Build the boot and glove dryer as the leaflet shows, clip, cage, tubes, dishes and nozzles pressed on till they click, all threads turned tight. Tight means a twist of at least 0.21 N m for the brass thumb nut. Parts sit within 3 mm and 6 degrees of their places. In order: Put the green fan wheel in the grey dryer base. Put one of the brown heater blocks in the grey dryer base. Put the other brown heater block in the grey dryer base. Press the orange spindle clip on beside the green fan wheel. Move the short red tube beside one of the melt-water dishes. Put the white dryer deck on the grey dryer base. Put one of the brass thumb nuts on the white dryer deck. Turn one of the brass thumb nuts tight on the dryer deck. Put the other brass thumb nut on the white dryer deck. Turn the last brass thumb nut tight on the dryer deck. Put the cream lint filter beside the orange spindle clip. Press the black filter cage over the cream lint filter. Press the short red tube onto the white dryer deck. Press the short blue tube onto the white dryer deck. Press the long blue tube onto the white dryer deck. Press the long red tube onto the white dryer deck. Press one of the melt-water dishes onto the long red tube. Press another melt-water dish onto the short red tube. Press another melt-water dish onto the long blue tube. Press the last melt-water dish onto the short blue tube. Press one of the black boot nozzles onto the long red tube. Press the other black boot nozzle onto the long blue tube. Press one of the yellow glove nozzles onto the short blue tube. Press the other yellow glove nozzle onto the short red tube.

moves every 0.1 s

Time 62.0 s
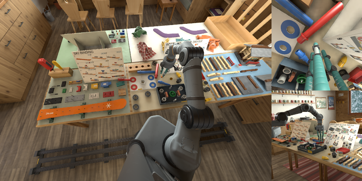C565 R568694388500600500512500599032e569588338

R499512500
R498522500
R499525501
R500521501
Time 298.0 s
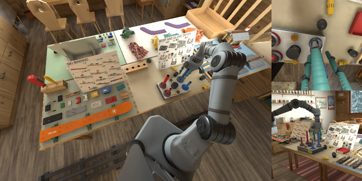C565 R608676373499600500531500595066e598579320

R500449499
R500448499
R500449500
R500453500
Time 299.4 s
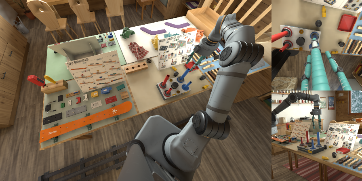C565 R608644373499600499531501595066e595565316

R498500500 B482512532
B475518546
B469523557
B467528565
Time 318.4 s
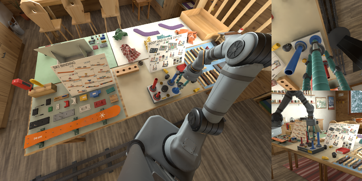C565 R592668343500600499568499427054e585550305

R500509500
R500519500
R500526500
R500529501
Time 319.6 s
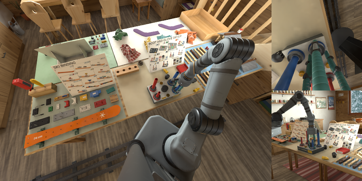C565 R592691344500600499568499427054e588563320

R500503500
R500498500
R500497500
hold
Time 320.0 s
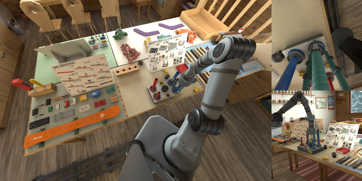C565 R592690343500600499568499427054e588563318

R500497500501500500500
hold
hold
R500498500
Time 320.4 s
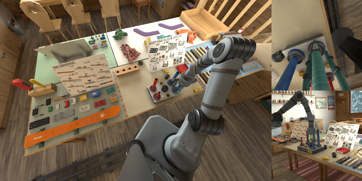C565 R592690343500600499568499427054e588563318

R500500501500500500512
hold
hold
hold
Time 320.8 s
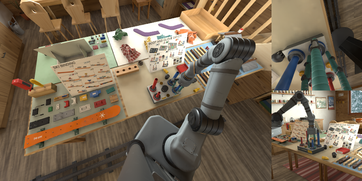C565 R592691343500600499568499427066e588563319

R500498499
R500488499
R500475499
R500461499
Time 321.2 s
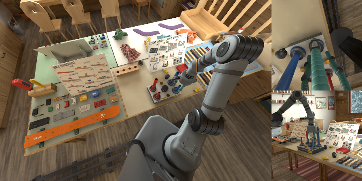C565 R592682343500600499568500427066e587559315

R500452499
R500448500500500500500
R500447500
R499447502
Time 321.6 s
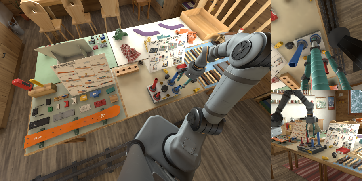C565 R592659343500600501568501427066e584547300

R498450507499501500497
R494463522499504500500
R489477538499507500500
R486488549498508500500
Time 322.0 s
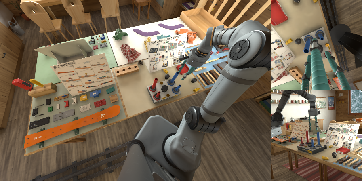C565 R589644355500600500562500422063e581546299

R486494552499509500500
R486496553500509500500
R486498552501509500500
R487506547501508499500
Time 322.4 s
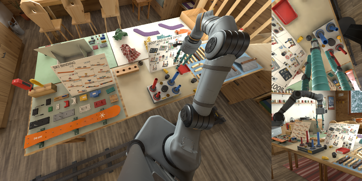C565 R582643377499600499551499414063e576557318

R489517540501507499500
R493534525501504500500
R498548511
R501553503
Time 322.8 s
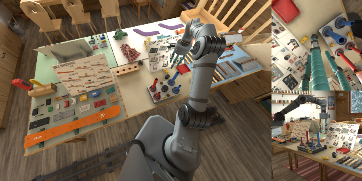C565 R580659386500600498547499412063e574569330

R501554501
R499554501
R499551501
R500540501
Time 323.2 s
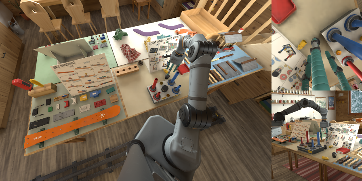C565 R579681386500600498547499412063e575578334

R501527501
R501514500
R500505499
hold
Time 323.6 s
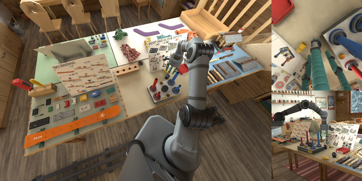C565 R580686386500600499547499412063e575582336

hold
R500509500
R500518499
R500524499
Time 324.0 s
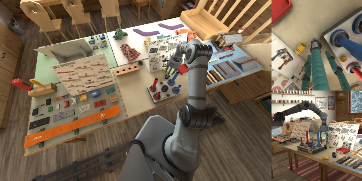C565 R580692385500600499547499412063e575584337

R500524500
R500521500
R500517500
R500510500
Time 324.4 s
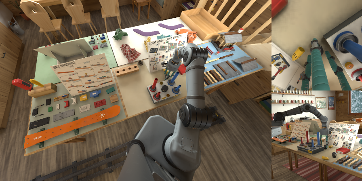C565 R580700385500600499547499412063e575590339

hold
hold
R500499500500500500467
hold
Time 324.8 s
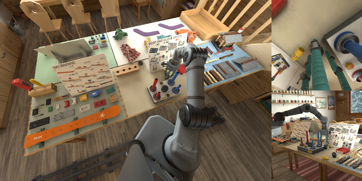C565 R580701385500600499547499412060e575590339

hold
hold
hold
hold
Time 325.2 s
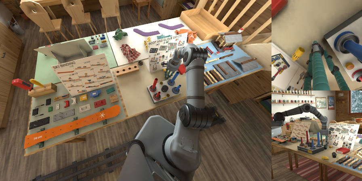C565 R580700385500600499547499412044e575590339

hold
hold
R499498499
R496488496
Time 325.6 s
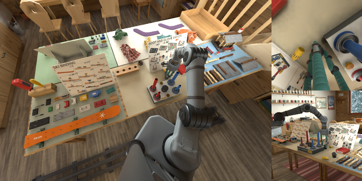C565 R579700385500600499547499412044e575590339

R491476491
R484465485
R478460479
R475460477
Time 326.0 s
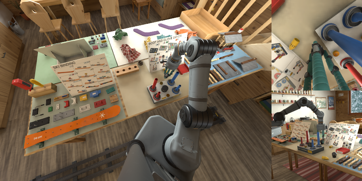C565 R572684378500600501547501412044e572575333

R474461476
R474461476
R474460476
R474460476
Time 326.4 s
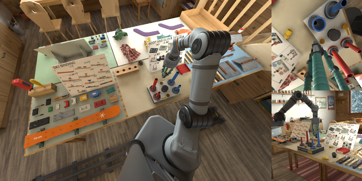C565 R561666368500600501547500412044e565559321

R474461476
R474461476e492478470
R474461476e493481469
R475461475499501501500
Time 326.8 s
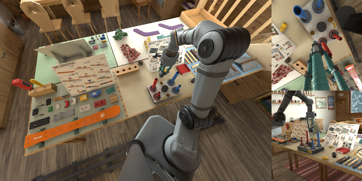C565 R550649357500600501547501412044e561548307

R473464476
R475476478
R479492481
R487507489
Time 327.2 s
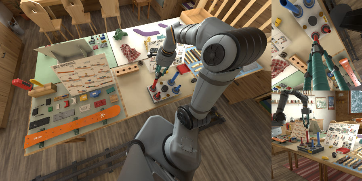C565 R540641348500600500546500411044e558543296

R494516495
R498512499
hold
hold
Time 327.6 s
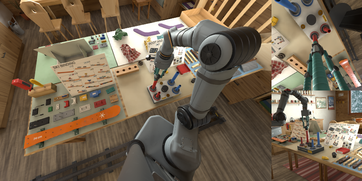C565 R539645347499600499546500411044e557543298

hold
hold
R501503501
R501505501
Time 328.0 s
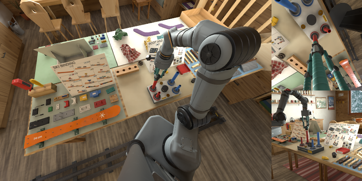C565 R540646347499600499546500411044e557543298

R501507501
R500508500
R500505500
R500501500
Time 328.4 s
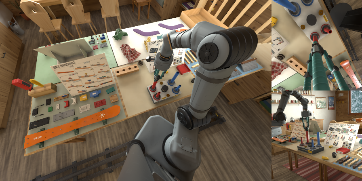C565 R540648347500600499546500411044e557544299

hold
hold
R500506500
R500511500
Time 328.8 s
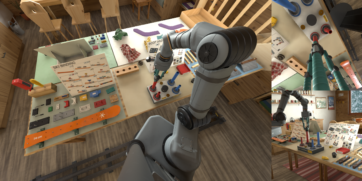C565 R540649347500600499546500411044e556544300

R499513500
R500513500
R500512500
hold
hold
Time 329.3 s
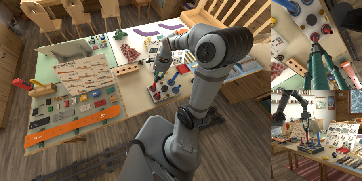C565 R540652348500600500546500411044e556545302

R499503501
R499498500
R500497500
hold
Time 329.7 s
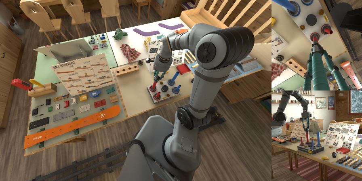C565 R540651347500600499546499411044e556545300

hold
R499500500
R499502500
hold
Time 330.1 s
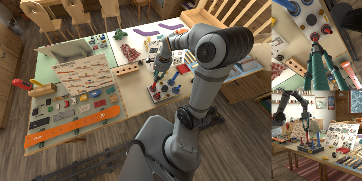C565 R540651347500600500546500411044e556545301

R500500500500500500513
hold
hold
R500500500
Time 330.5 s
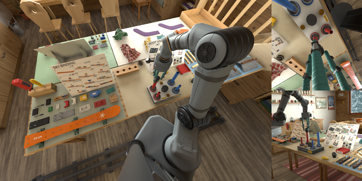C565 R540651347500600500546500411057e556545300

R500498500
R500489500
R500478500
R500467499
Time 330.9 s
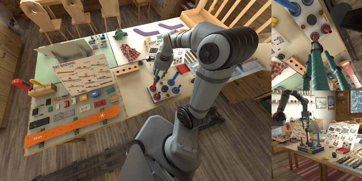C565 R540646347500600500546500411057e557543298

R500461499
R500467500499500499500
R500478500
R500490501
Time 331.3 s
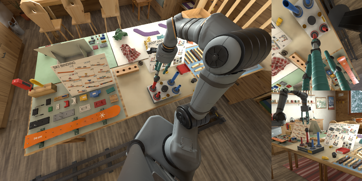C565 R540632347500600500546500411057e558541293

R500497500
hold
hold
hold
B506496500
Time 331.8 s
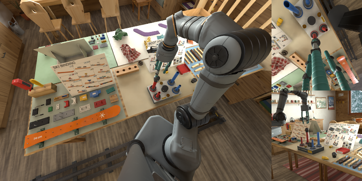C565 R540631347500600499546499411057e557541293

B517489500
B529481500
B538474500
B545469500
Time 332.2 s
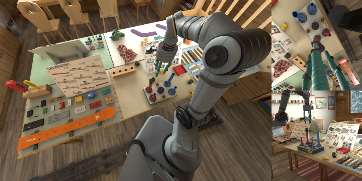C565 R540631347501600499546499411057e558541293

B548467500
B547467499
B543470499
B538475500
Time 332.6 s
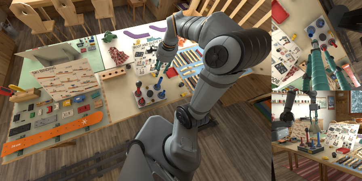C565 R540631347500600499546499411057e557541293

B529481500
B517488500
B506496500
hold
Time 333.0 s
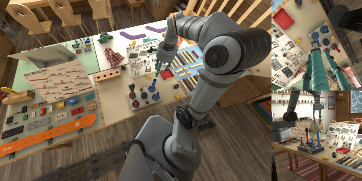C565 R539631347500600499546499411057e557541293

hold
hold
hold
hold
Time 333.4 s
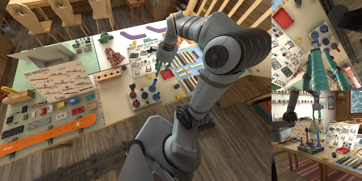C565 R540631347500600499546499411057e557541293

hold
R501501500500500500507
R509508502
R519517503
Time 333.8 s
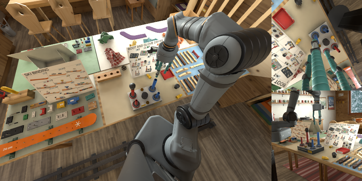C565 R542633348500600499546499411064e558542294

R529526505
R536533506
R538535506
R539535506
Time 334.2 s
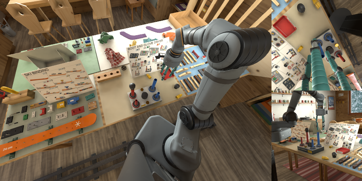C565 R556646350500600498546499411064e564544300

R539535506
R539535507
R540535507
R540535506
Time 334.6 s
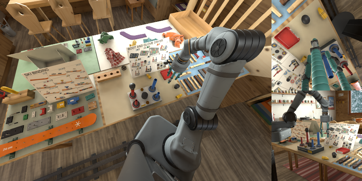C565 R573662353500600498546499411064e574550309

R539535506
R539535507
R539534507
R536533507
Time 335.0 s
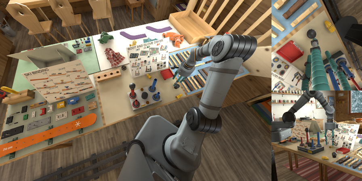C565 R591678356499600498546499411064e585560318

R528525505
R519517503
R510508502
hold
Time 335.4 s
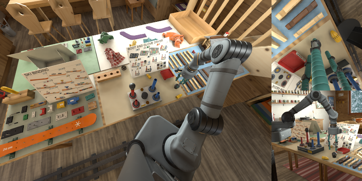C565 R600687358499600499546499411064e591567321

hold
hold
hold
hold
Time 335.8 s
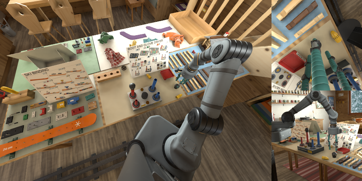C565 R600687358500600499546499411064e591567321

R500509500
R500518500
R499523500
R499524500
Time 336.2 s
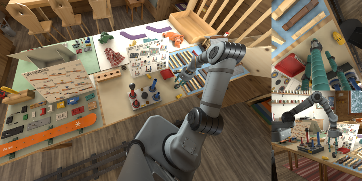C565 R599695357500600499546499411064e592571324

R500521500
R500516500
R500508500
R500503500
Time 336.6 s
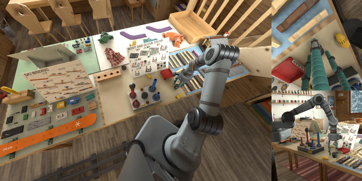C565 R599700357500600499546499411064e592576327

R500500500
R500499500500500500466
hold
R500500500
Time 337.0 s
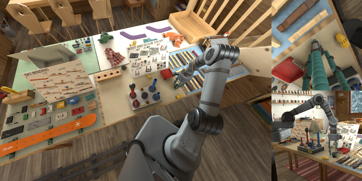C565 R599700357500600499546499411052e592576327

hold
hold
hold
hold
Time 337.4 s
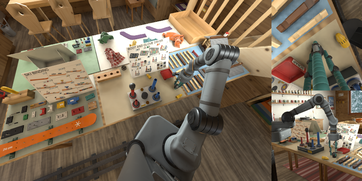C565 R599700357500600499546499411044e592576327

hold
R500498500
R500489500
R500477500
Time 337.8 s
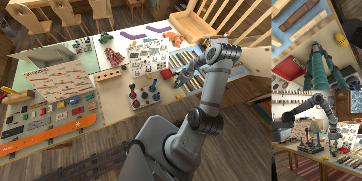C565 R599697357500600499546499411044e592575326

R498464499
R493457498
R482458496
R471462495
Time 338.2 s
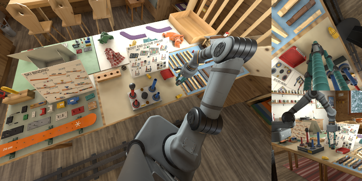C565 R594679356500600500546500411044e588562318

R464467494
R460470493
R458471493
R458472493
